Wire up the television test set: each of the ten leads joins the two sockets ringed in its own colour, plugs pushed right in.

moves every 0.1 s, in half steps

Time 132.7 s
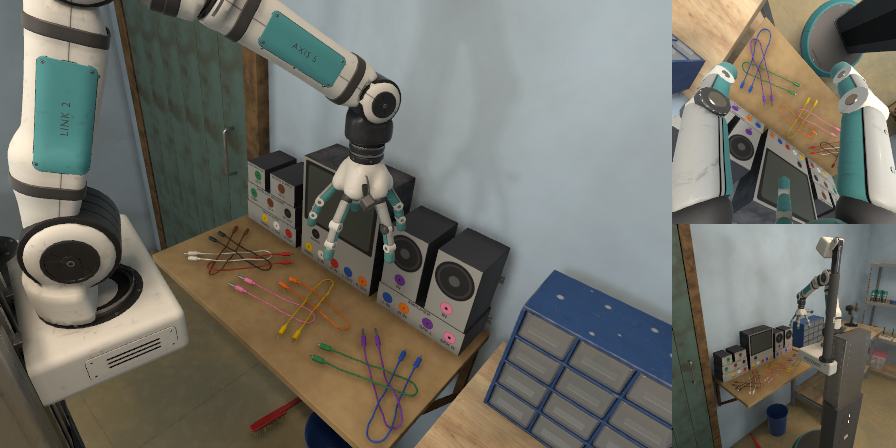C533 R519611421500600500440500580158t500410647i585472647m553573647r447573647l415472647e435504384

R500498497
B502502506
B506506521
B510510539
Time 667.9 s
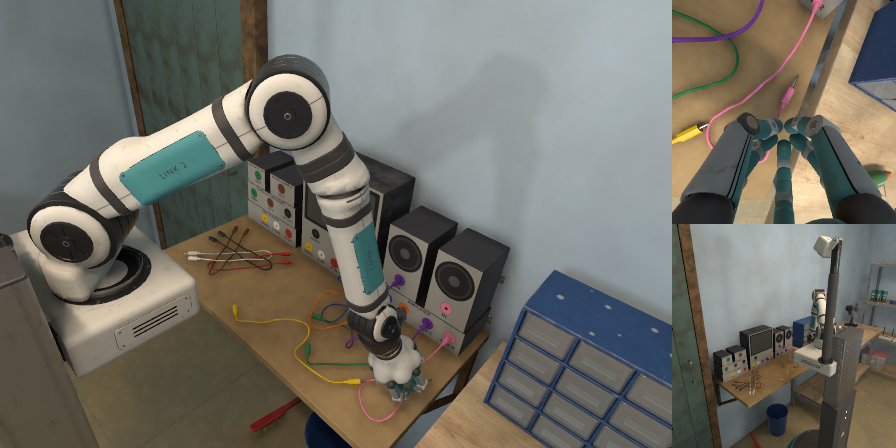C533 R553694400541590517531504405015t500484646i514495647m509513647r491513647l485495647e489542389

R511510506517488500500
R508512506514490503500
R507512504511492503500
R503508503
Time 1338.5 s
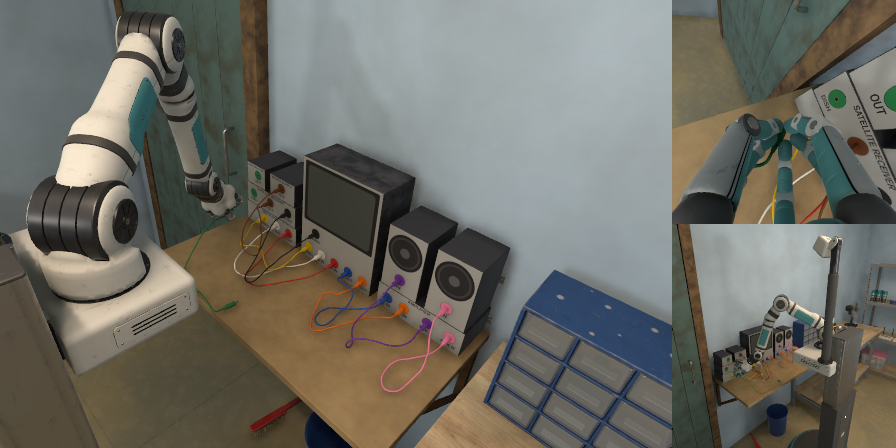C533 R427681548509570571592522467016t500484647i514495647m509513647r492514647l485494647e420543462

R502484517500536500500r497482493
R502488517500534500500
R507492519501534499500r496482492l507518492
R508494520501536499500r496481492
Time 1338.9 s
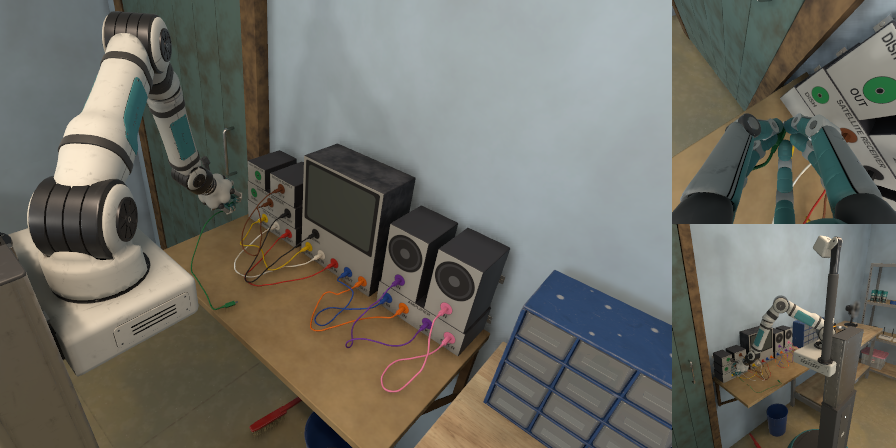C533 R428679553527570566580522444016t500484647i514495647m509513647r492514647l485494647e413544463

R511494523501536499500
R514494526500534500500
R519496529501532501500
R525498534503530500500r496480492
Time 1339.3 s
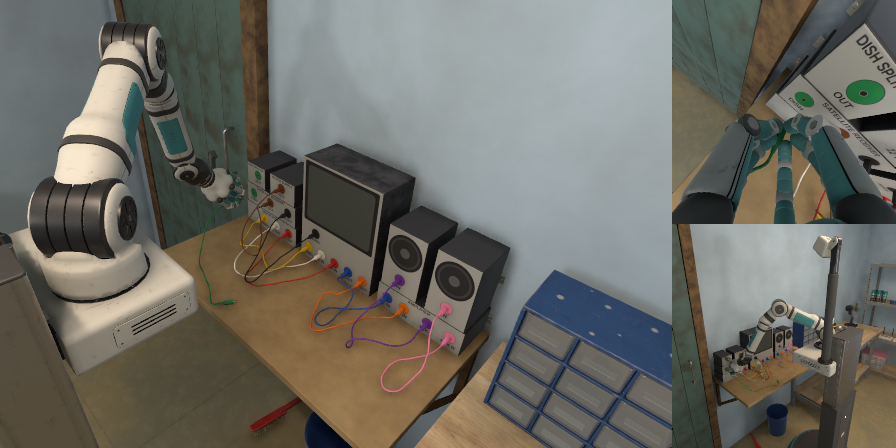C533 R432678560543570558564522426016t500484647i514495647m509513647r491514647l484494647e410549465

R525500532500524500500l508518492
R522498526500516500500r496480491
R518496516501510499500l508519491
R510498507r496479491
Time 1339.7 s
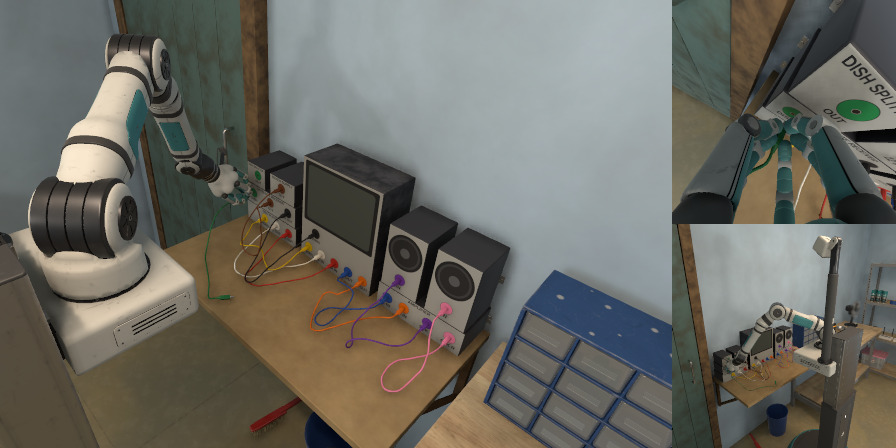C533 R437678565549570553555522419016t500484647i514495647m509513647r491514647l484494647e410554468

R504496501
Rr496479491l509519491
hold
R500498497
Rl509520491
Rr496478490
Rl510520490
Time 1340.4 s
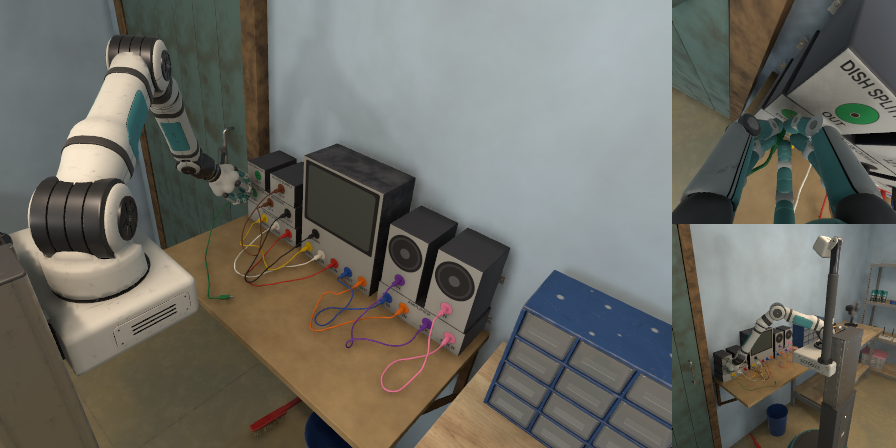C533 R437678566549569553555522420016t500484647i514495647m509513647r491514647l484494647e410555468

hold
hold
R504496499499504501500l510521490
R508492500497510503500r496477490
R508492503497508503500
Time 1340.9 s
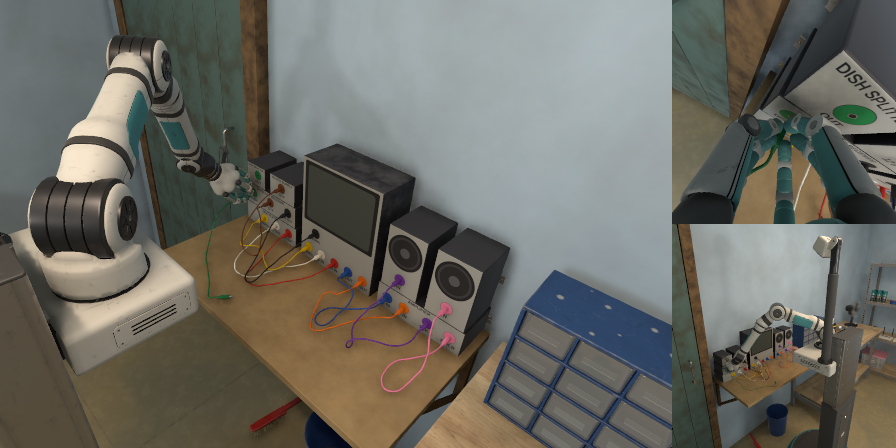C533 R438678566550571550552522417016t500484647i514495647m509513647r491514647l484494647e410555468

R508494503l511521490
R507496502
R506496503r496477489l511522489
R504498501r496476489
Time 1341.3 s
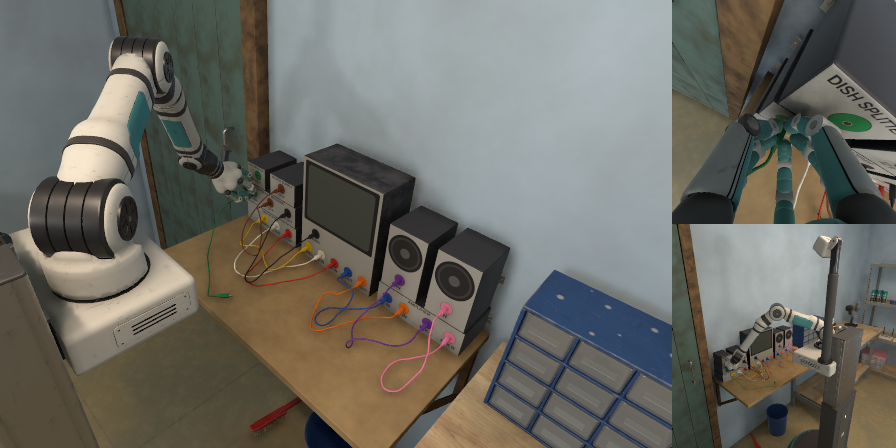C533 R439677567550571549551521417016t500484647i514495647m509513647r491514647l484494647e411556469

R503498500
Ri501500500
R504498499
Rl512522488
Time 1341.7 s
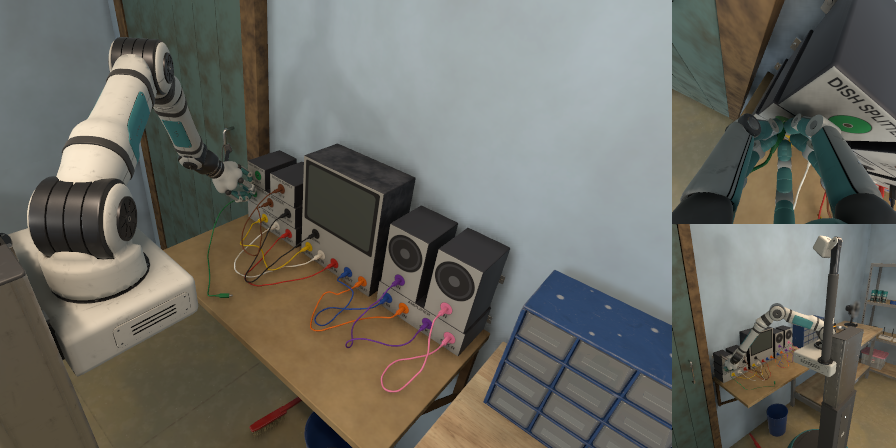C533 R439677567550571549551521417016t500484647i514495646m509513647r491514647l484494647e411556469

Rr496475488
Ri502500501
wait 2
R503498497504500496500i503500501
R503500497507500493500l513523487
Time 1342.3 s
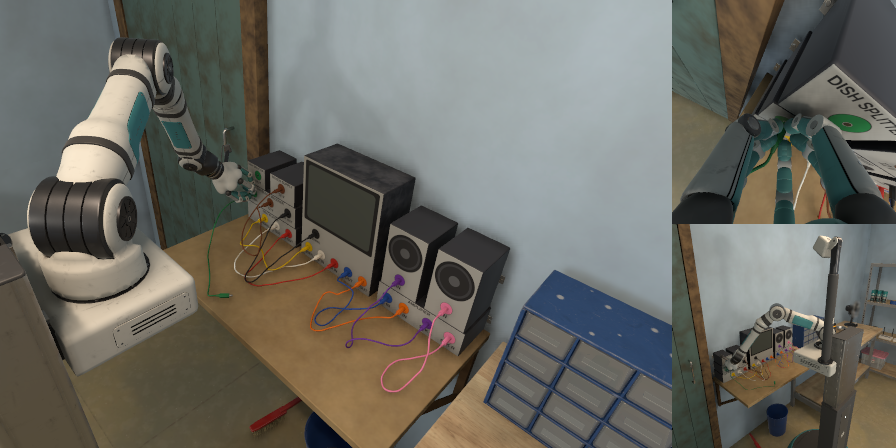C533 R440678567552569550552522417016t500484647i515495647m509513647r491514647l484494647e411556469

R501500499507502493500r496474488
R501500499507502493500
Ri499500500
Rr496474487
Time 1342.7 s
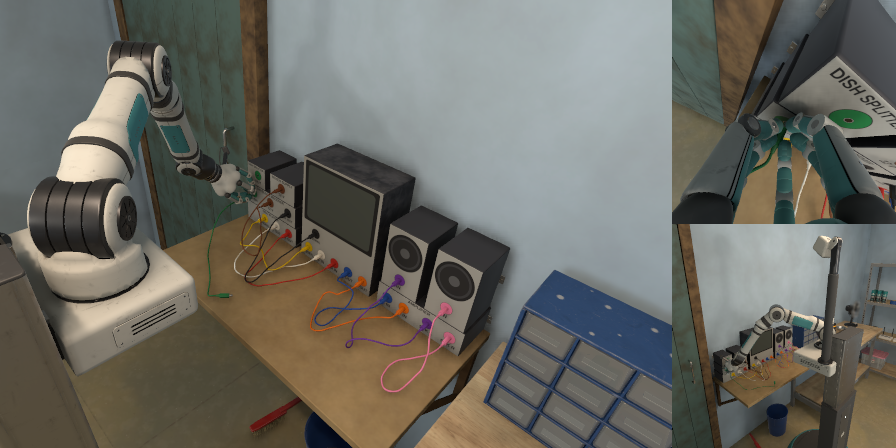C533 R440678567554566552552523418016t500484647i516495647m509513647r491514647l484494647e410558469

Rl514523486
hold
Rr495473487
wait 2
R501494499506500494500
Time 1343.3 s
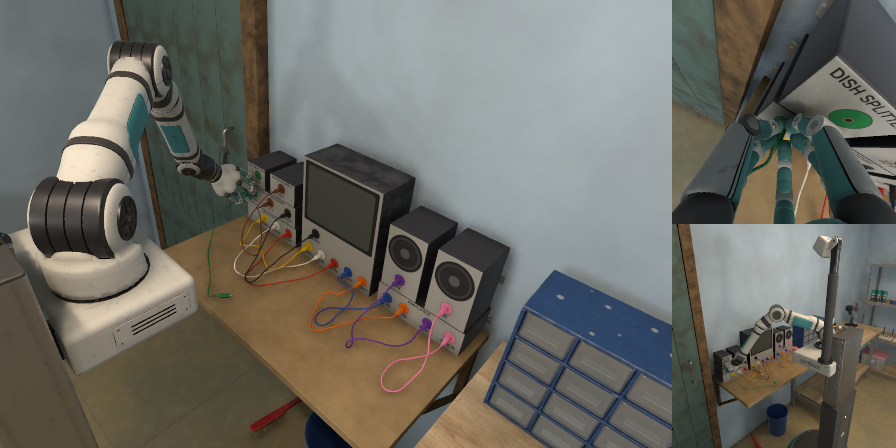C533 R440678567554566552552523418016t500484647i515495647m509513647r491514647l484494647e410558469

R501494499509500492500
R503494500507500493500l515524485
R503494500r496472486
hold
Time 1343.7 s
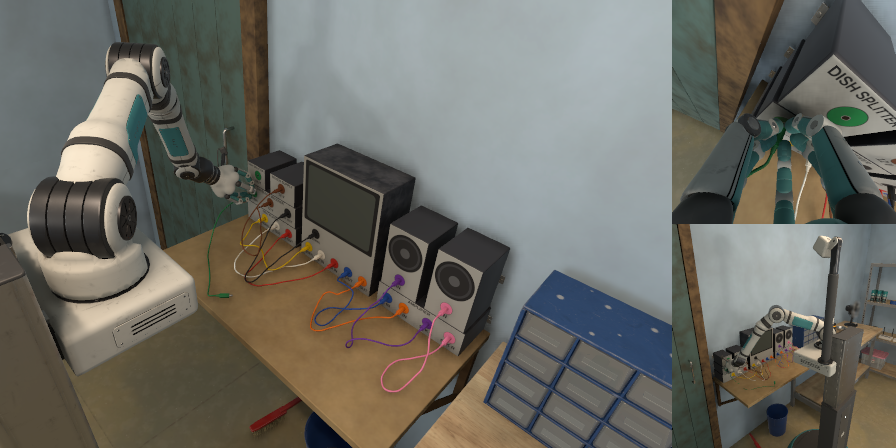C533 R439678567557561555553524419016t500484647i515495647m509513647r490514647l483494647e409559470

Rl516524484
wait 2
R503494500506500494500r496471485l517524484
R503494500510500490500
R503494500512500489500l518524483
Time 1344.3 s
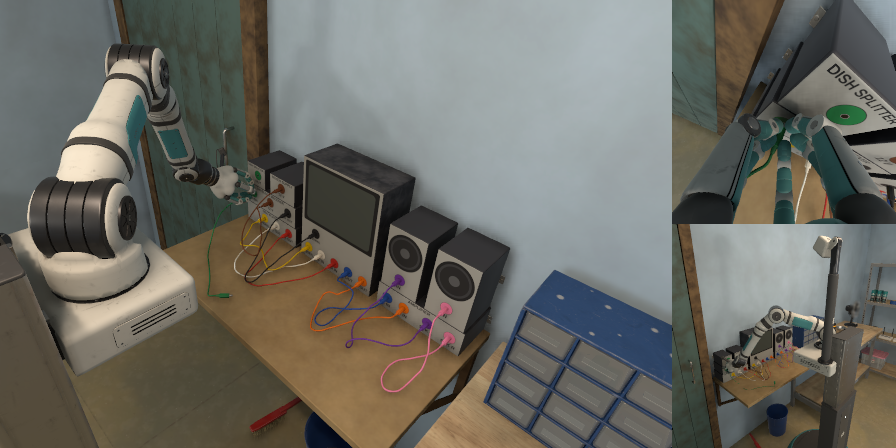C533 R439678567559558557554525419016t500484647i515495647m509513647r490514647l483494647e408560470

R503492503510500490500
hold
R504494501506500497500r497470484l519524482
R504494501
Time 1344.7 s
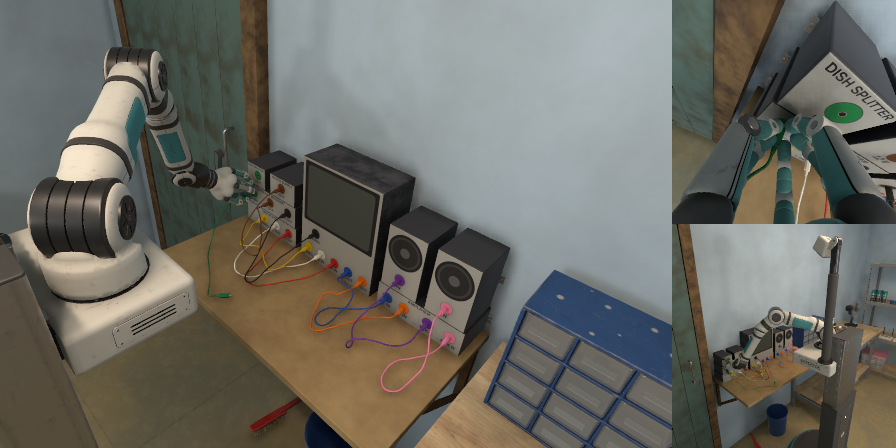C533 R439677567561553559555526420016t500484647i515495647m509513647r490514647l483495647e407561470

hold
R503492503501500499500l520524482
Rl520524481
Rr497469483
Rl521524481
hold
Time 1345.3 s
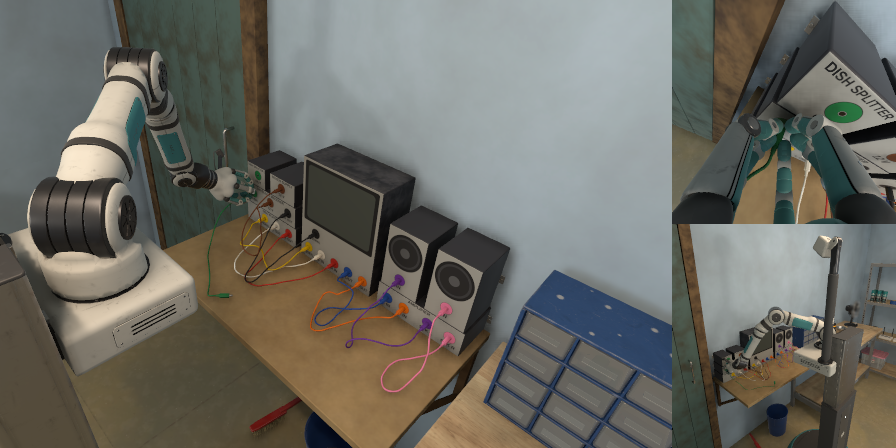C533 R439677567561553559555526420016t500484647i515495647m509513647r490514647l483494647e407561470

R507494504r498469483l521524480
R508492506l522524480
R508492509r498468482
R508492509l522525479
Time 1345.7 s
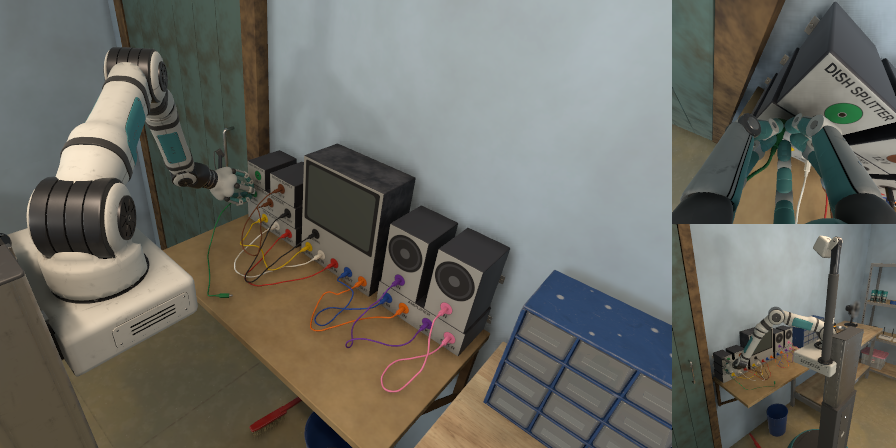C533 R440677567561553559555526420016t500484647i515495647m509513647r490514647l483494647e407561471

R510492507
Rl523525479
hold
Rr498467481l523525478
Rl524525478
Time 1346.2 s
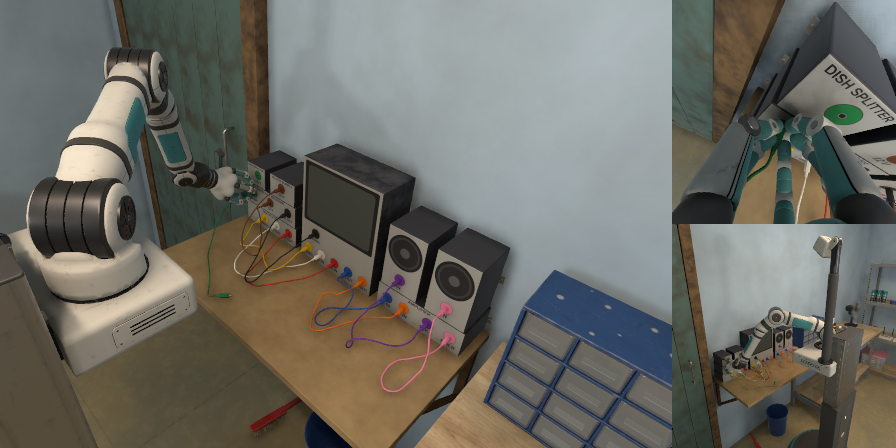C533 R440677568561554559555526420016t500484647i515495647m509513647r490514647l483494647e407561471

Rr499467481
hold
Rl524525477
R508494506t500502500i498500500m499499500r499480491l514515489
R504496501504498496500t500505500i495501500m497496500r500493498l505505497
R500498497507498493500t500498500i501499500m501502500r499497499l502503498
R500500497510496490500t500493500i506498500m504505500r497500499l499502498
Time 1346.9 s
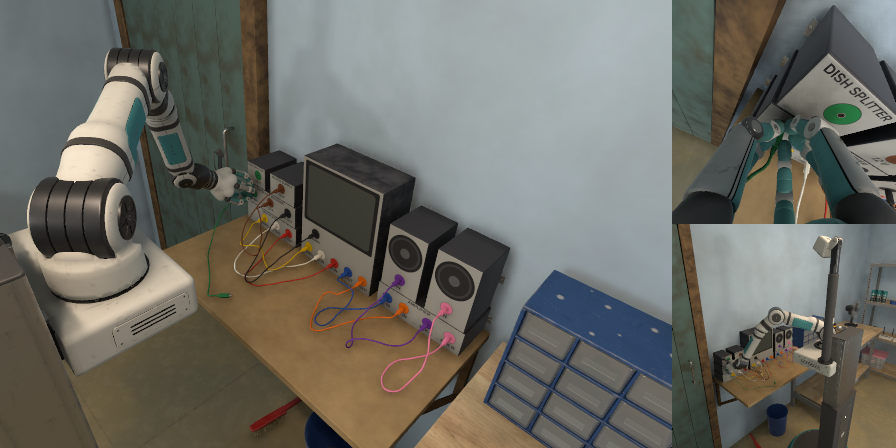C533 R440677567561551560556526421013t500487647i513496647m508511647r491515647l483493647e407562471

R500498497510496490500t500489500i510497500m506509500r494503498l495501498
R499496496510496493500t500488500i512496500m507510500r491507498l490500498
R499496496507496493500r490508499l489500499
R499496496504498496500i506498500r491507500l490499500
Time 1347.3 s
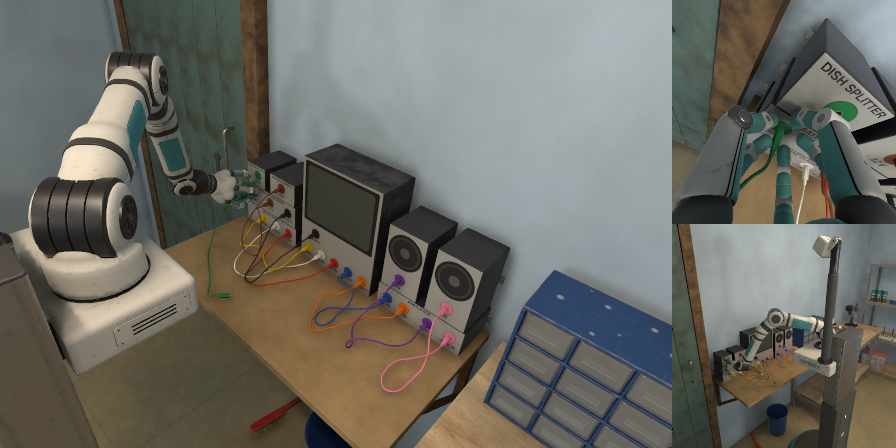C533 R440677567562543565560528425036t500473647i524492646m515521646r484520645l475493645e406563471

R499494496i504499500r497504501l494499501
R499492496i503499500r502501501l500498501
Rl502499501
R499498496i501500500
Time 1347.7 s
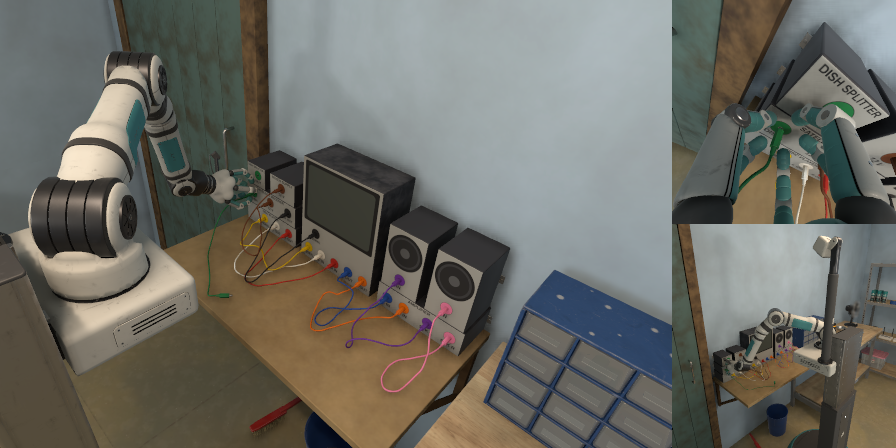C533 R439676567562543566560528425041t500472647i527491646m516523646r482524646l471491646e406563471

R499502496i499500500
R499510496i499500500
R499514496
R500514497
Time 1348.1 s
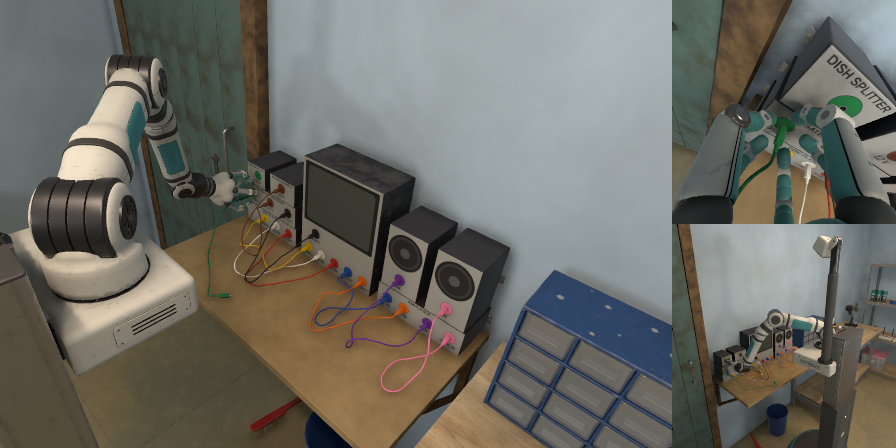C533 R439679567562543566560528425041t500472647i527491646m516523646r483524646l472492646e406565472

R500512497t500502499i499501500m499499500l501500500
R501508496t500501500
R500502497t500506498i492503497m495493497r505494497l508502497
R501498499t500501500i499500500m500499500r500500501l501500500
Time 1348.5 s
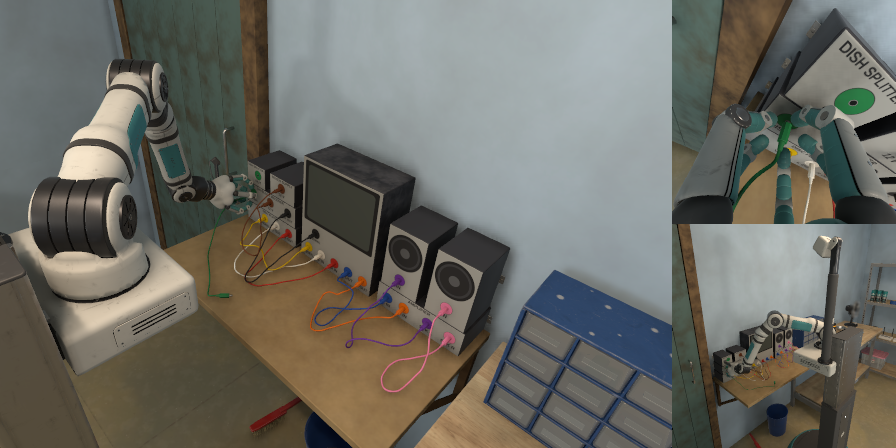C533 R439681567562543566560528425037t500474646i525492646m515521646r484522646l474492646e406567472

Rt500503501i497501501m498498501r501498501l502500501
Rt500503501i498500502m499499502r501499502l501500502
Ri496501501m498497501r502497501l503501501
Rt500505500i495502500m497495500r503496500l505502500
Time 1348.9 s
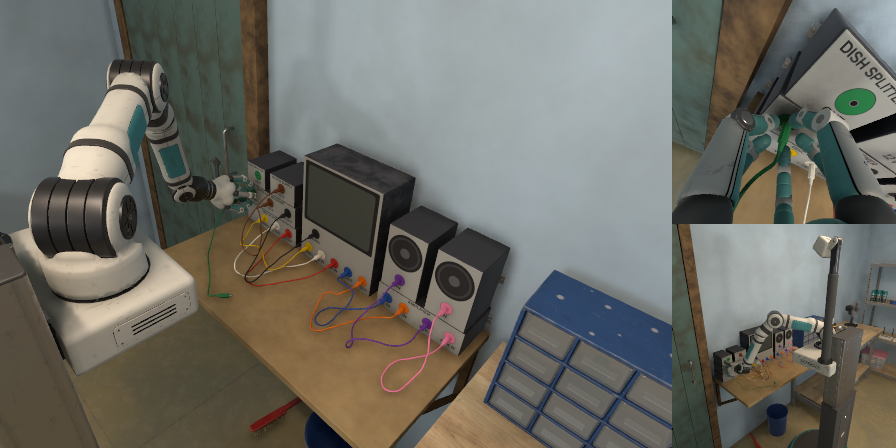C533 R439681567562543566560528425031t500478647i522493647m513518647r485520647l477492647e406567472

Rt500505500i494502500m497495500r504495500l505502500
Rt500505500i494502500m496495500r504495500l505502500
Rt500505500i494502500m496495500r504495500l505502500
Rt500505499i494502499m496495499r504495499l506502499
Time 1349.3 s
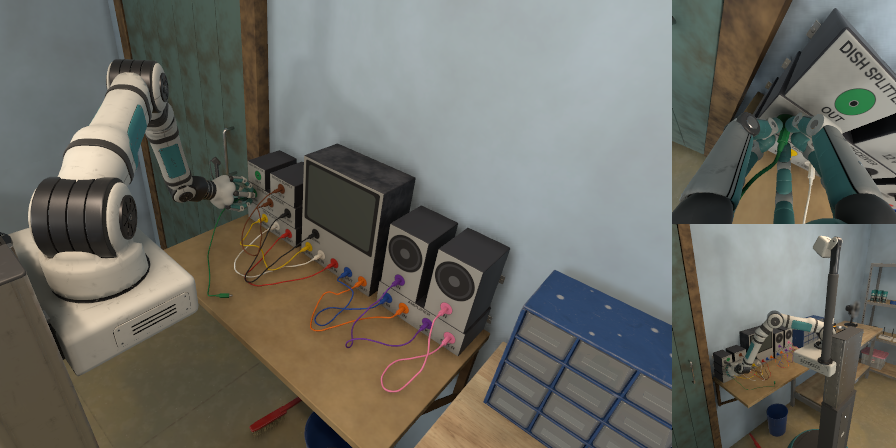C533 R439681567562543566560528425018t500484647i515495647m509513647r489515647l482495647e406567472

Rt500505499i494502499m496495499r504495499l506502499
Rt500505500i494502499m496495499r504495499l505501500
Ri499500499m499499499r500499499l500499500
Rt500509495i485505491m491487491r509487492l514504492
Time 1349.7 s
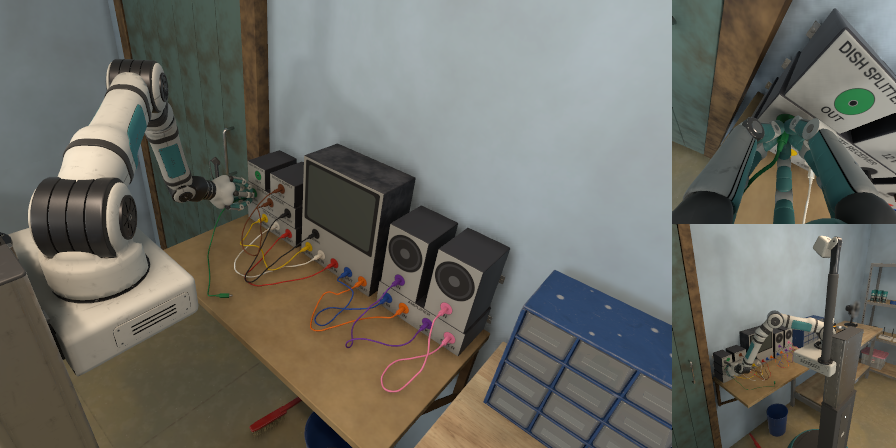C533 R439681567562543566560528425011t500488647i513496648m508511648r491513648l485495648e406567472

R501498499t500519487i471509479m482475479r518476480l528509480
Rt500526481i463512469m477468469r523469470l536512471
hold
Rm478470469
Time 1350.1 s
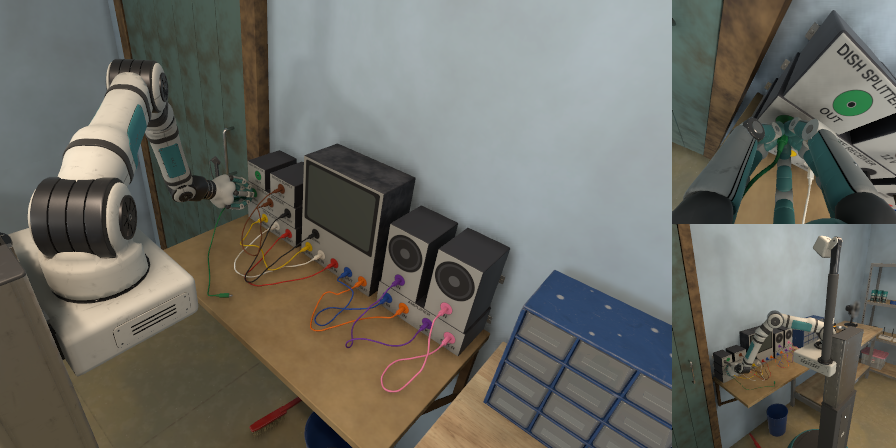C533 R439680567562542566560528425007t500490646i510497647m507509647r493511646l488496646e406567472

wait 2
R504500501
R508500506
R513500510
R517500514500500500500
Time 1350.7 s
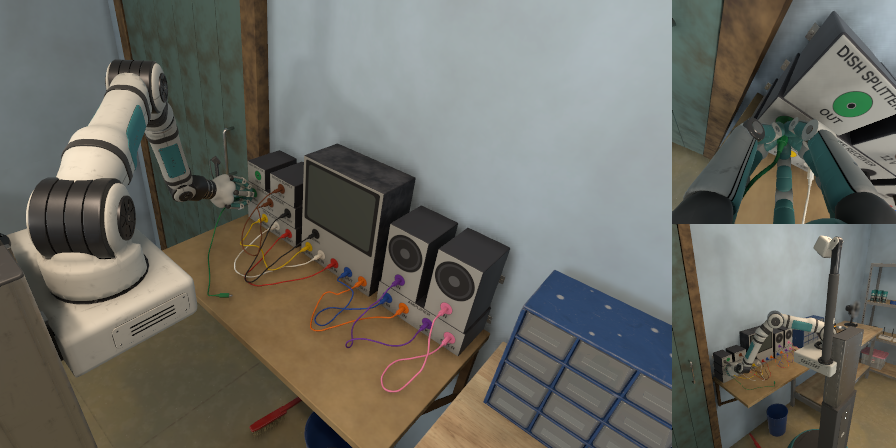C533 R439680567562542566560528425007t500490646i510497646m506509647r492511646l488496646e406567472

R519500517
R518502516
R518500516
hold
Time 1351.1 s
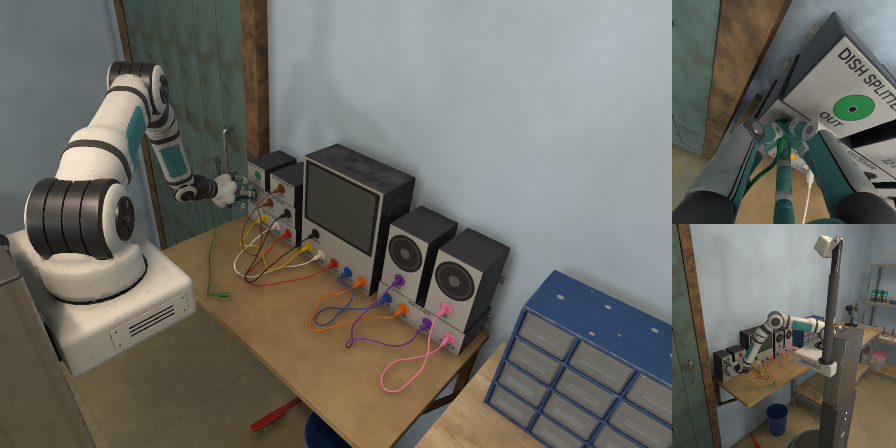C533 R440680568562542566560528425007t500490646i510497646m506509647r492511646l488496646e407568473

hold
R513500510
R510500507t500523483i466511471m479470470r521471472l533511472
R507500504t500515489i476507481m485479480r515479481l524508481
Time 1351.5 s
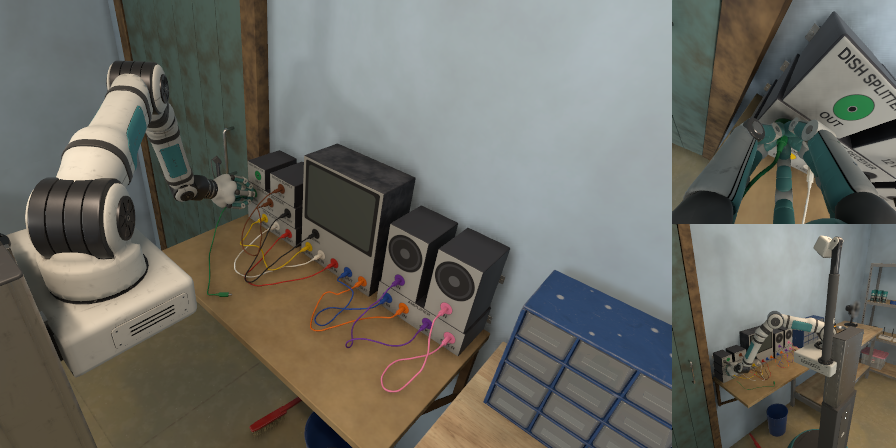C533 R440680568562542566560528425007t500490646i510497646m506509647r492511647l488495646e407568473

R506500503t500497497i498500494m499497494r503497494l503502494
R506500500t500484501i514495500m509512500r493510500l488497500
R503500497t500482501i517495501m511514501r491512501l485496501
R499498496t500484502i518495502m511515502r491513502l484496502
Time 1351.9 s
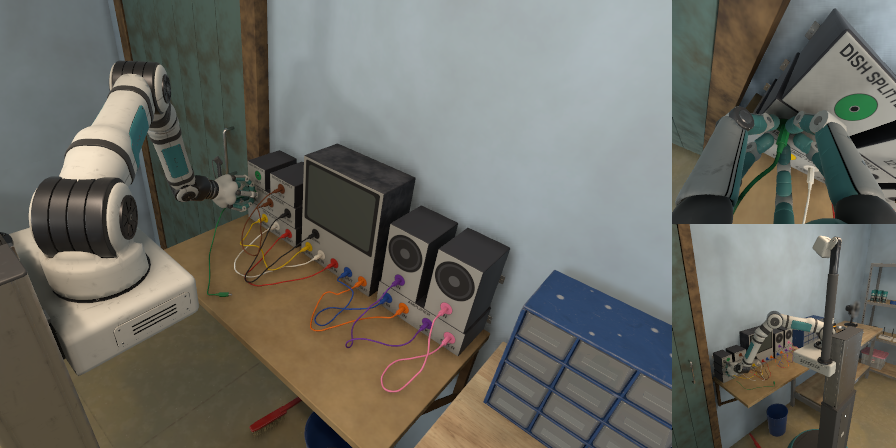C533 R441681568562542566560528425033t500474646i518494644m514519646r486519646l477493646e407568473

R497494494t500494501m505507501r496506501l492498501
R497492494i512496503m501502500l498499500
R497490494t500502500i510497503
R495486491i508497503l501500500
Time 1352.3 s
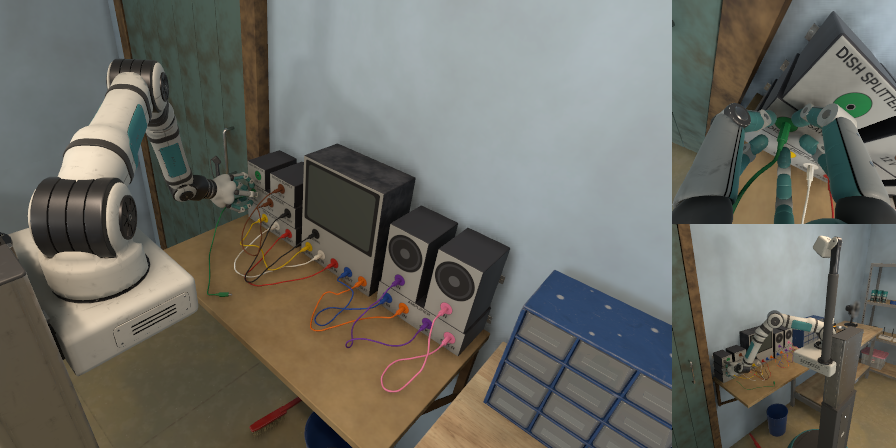C533 R439680567562542566560528425041t500472647i528491646m516523646r483523646l473491646e406567472

R493478490i506498503m500499500
R489470486499500501500
R485464481497500503500t500502500i501500500m500499500r501499500
R475456480494500506500i494502499m499498500r501498500l502501500
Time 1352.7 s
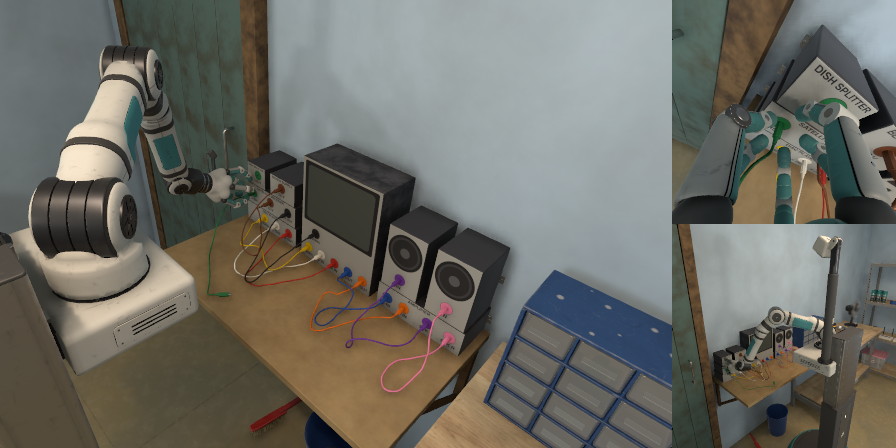C533 R437673565561544565560528425039t500473647i533490648m516522646r484523646l473491646e405560470

R466454480491500508500t500503499i492502497m497497499r503496499l504501499
R466464485488500511500t500510495i482506492m491488493r509488493l514505493
R475476491488500511500t500499500i498501499m500500501r500500501l501500500
R487488496493500507500i501500502m502503502r498503502l497499502
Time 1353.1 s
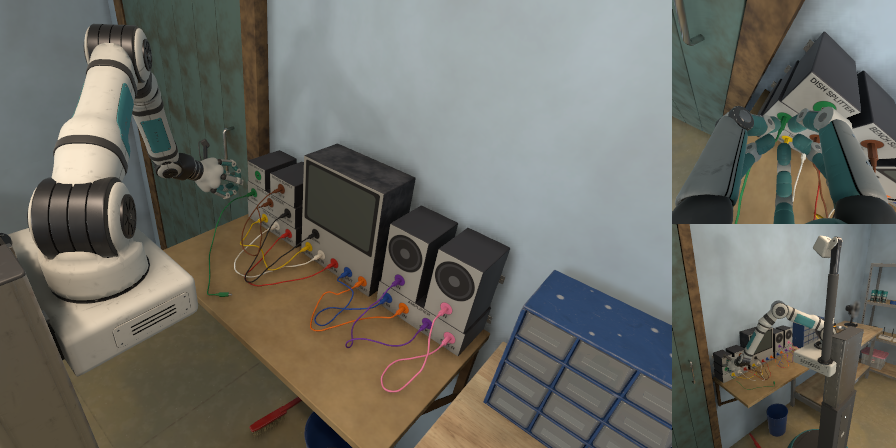C533 R430667562558554562558526423027t500478645i522493644m512517644r488517645l480493644e403550465

hold
R500498497t500498501
hold
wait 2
R497496491t500501500i498500500m499499500r501498500l501500500
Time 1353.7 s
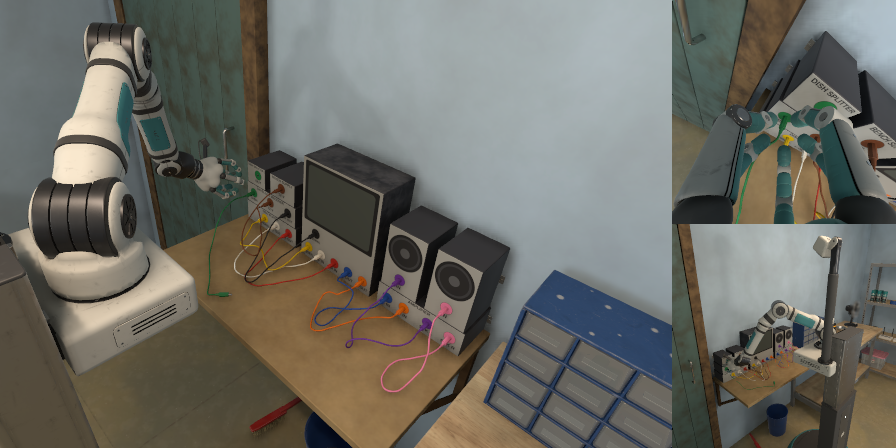C533 R430667562558554561558526423036t500474646i525492647m515521647r485521647l475492646e403550465

R490496481499502501500t500505500i495501500m497496500r503496500l504502500
R475494463499506501500t500508500i492503500m495493500l508503500
R463492441499508501500t500505500i495502500m497496500r503496500l504502500
R463496419499512501500t500505500i494502500m497495500r503496500l505501500
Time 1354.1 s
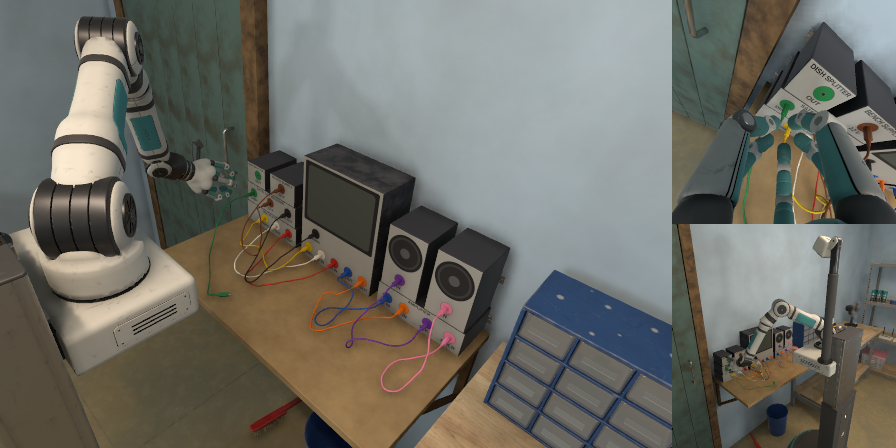C533 R425666555559555559555526420025t500480646i519494647m512516647r488517647l481494647e399546462

R469502405497518503500t500504500m498497500r503496500l504501500
R484514399496524504500t500506497i490503495m494492495r505492495l509503495
R501524400494528506500t500501500i498501500m499499500r501498500l501500500
R515530403496530507500t500502499i496501498m498497498r503497498l504501498
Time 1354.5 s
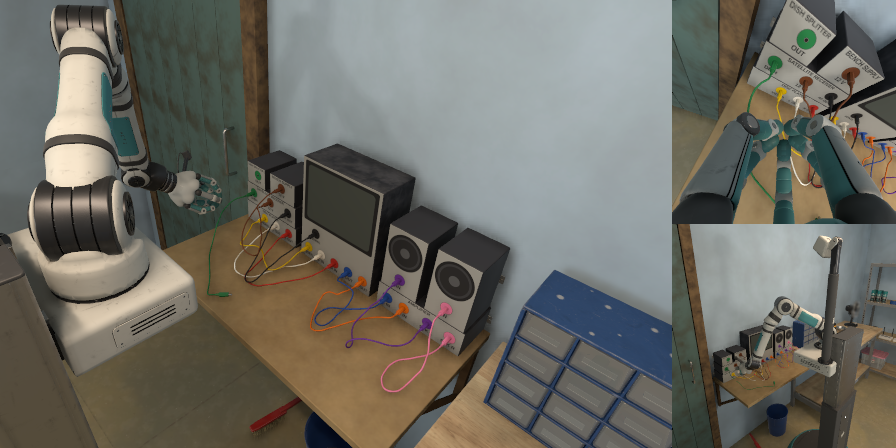C533 R421669533566559547540525412012t500485645i512496645m508511645r492511645l487496644e394542458

R523534406496530507500t500509495i487504492m492489492r508489492l512504493
R527538407496530507500t500499501i502499501m501501501r499501501l498500501
R526540409496530507500t500501500i497501499m499498499r502498499l502501499
R523542409497530506500t500498501i501500501m501501501r500501501l498500501
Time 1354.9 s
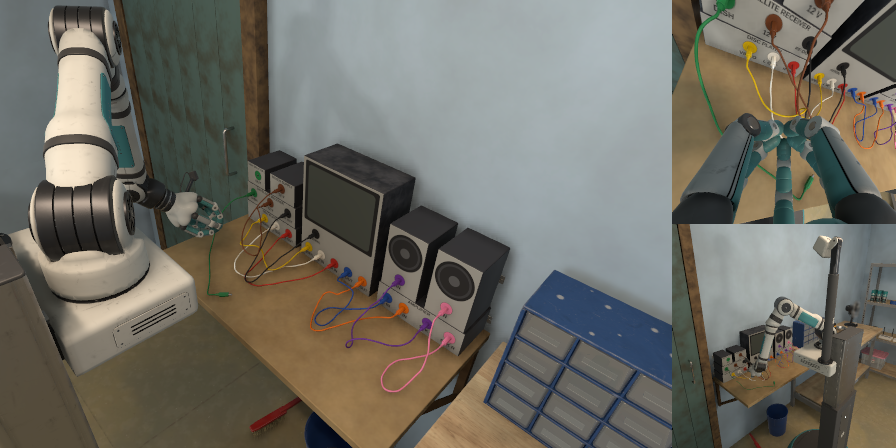C533 R427678512571564530518524405010t500486645i511496645m507510645r492510645l488496644e393543459

R519544407497530506500t500498501i504499502m502503502r498503502l497499502
R510544407498526507500m502503502
R499542407498524507500
R485542409497522506500l499500501
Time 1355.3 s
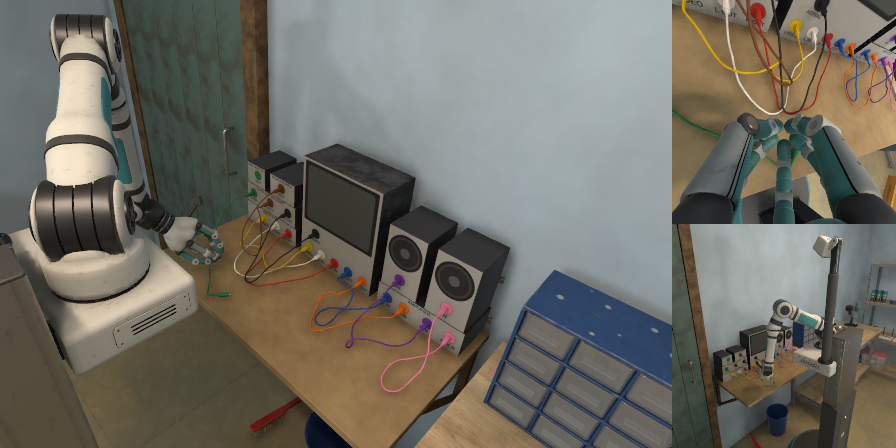C533 R429688492573567514497523403015t500484646i514495647m509512646r491512646l485495646e391547460

R472540416499518504500
R466532430500512503500
R468522450500506503500
R479512467499504501500
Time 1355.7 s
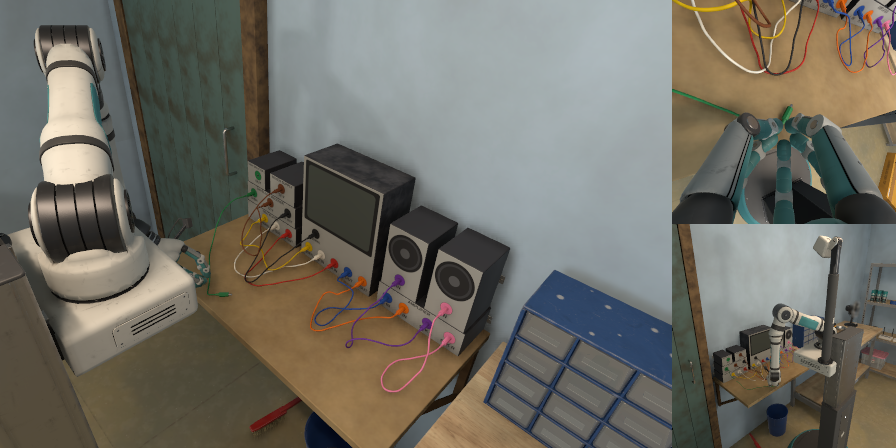C533 R422696477572569507488523403016t500484646i515495647m509512646r491513647l485495647e383551460

R490506484
R497502494
hold
hold
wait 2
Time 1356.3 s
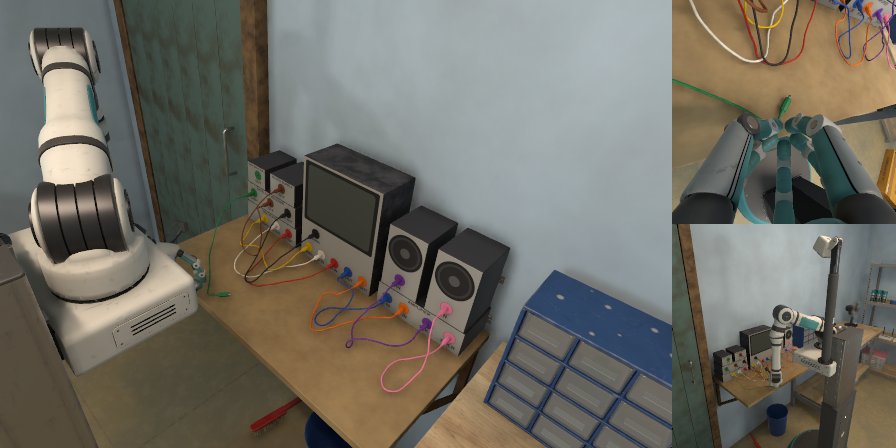C533 R421697475572569506487522403016t500484646i515495647m509512646r491513647l485495647e381552460

hold
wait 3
R511498500
R523500500500500503500
R528502501
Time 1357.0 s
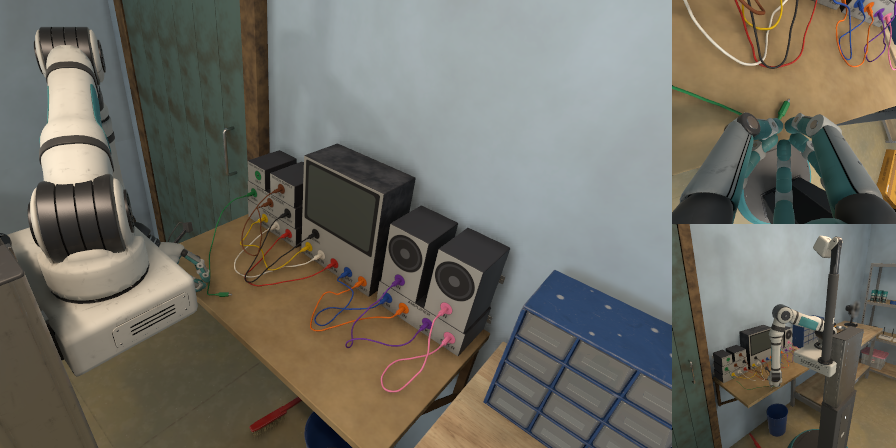C533 R424697475571570506486522403016t500484646i515495647m509512646r491513647l485495647e383552460

R530502502
R530504502501500501500
R530506502
R530506502
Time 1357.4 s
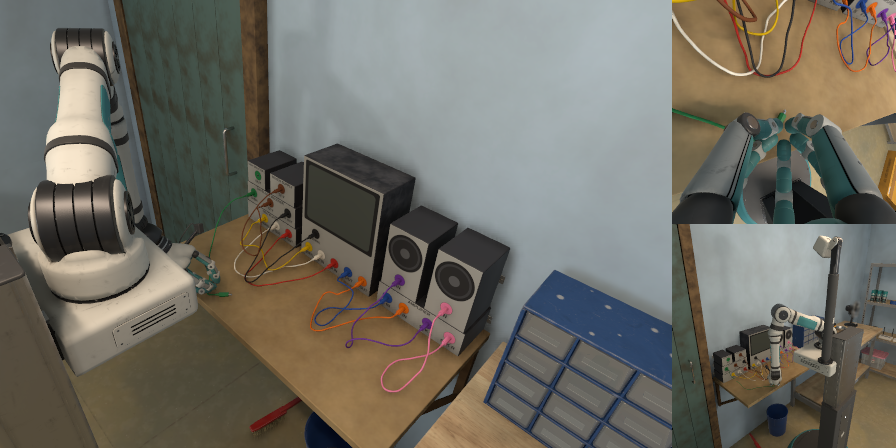C533 R430698476571571506486522403016t500484646i515495647m509512646r491513647l485495647e389552463

R528508503500500503500
R525510500
R521510499
R513512499
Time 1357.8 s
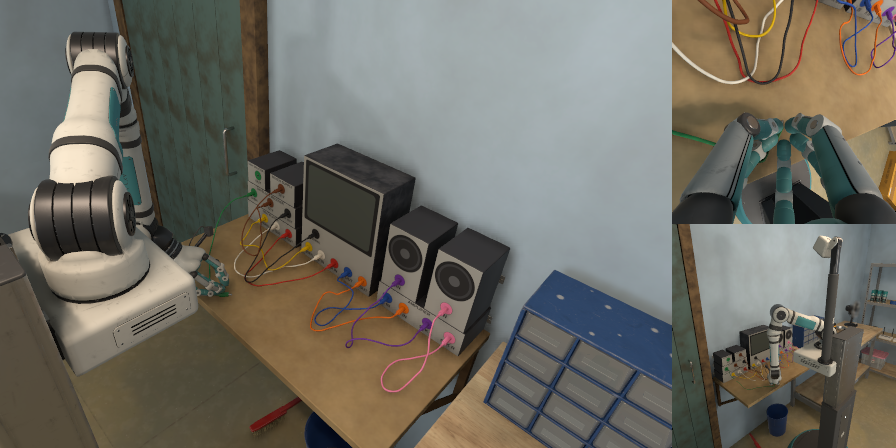C533 R435701477570571506486522403016t500484646i515495647m509512646r491513647l485495647e394554465

R506512500
R503514500
R501516499
R500514497
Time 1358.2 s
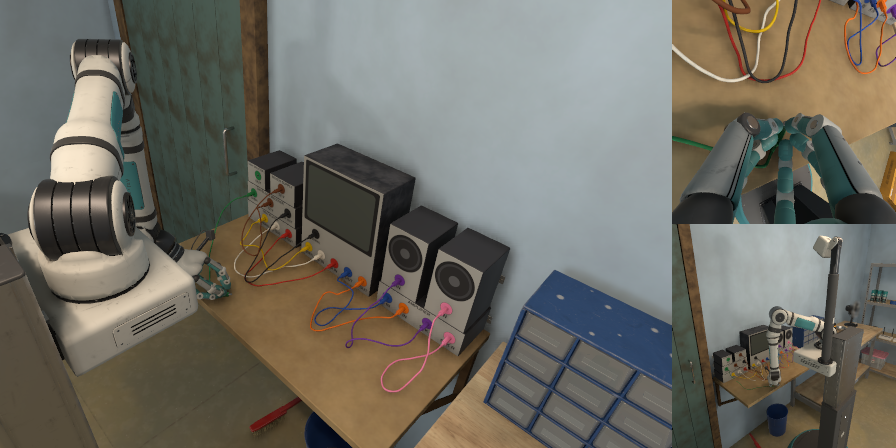C533 R436704477570571506486522403015t500484646i515495647m509512646r493514646l486493646e394557467

R500514497
R500512497
R501510499r495498501l497503501
R503508497r494499502
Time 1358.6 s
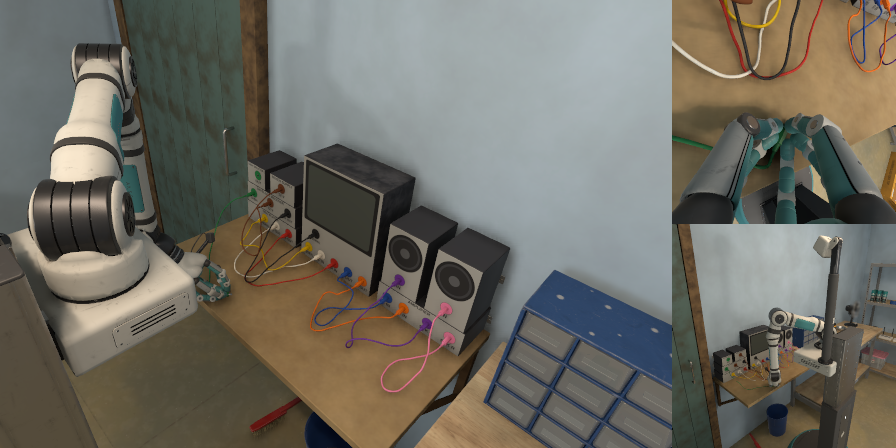C533 R436706477570571506486522403015t500484646i515495647m510512647r496513645l488492645e394559468

Rl495504502
Rr492500503l495505502
Rr491500503l494505502
Rl494506502
R501506499r490499502l493507502
R501508499r489499502
R503508497l492508503
R503508497r488499503
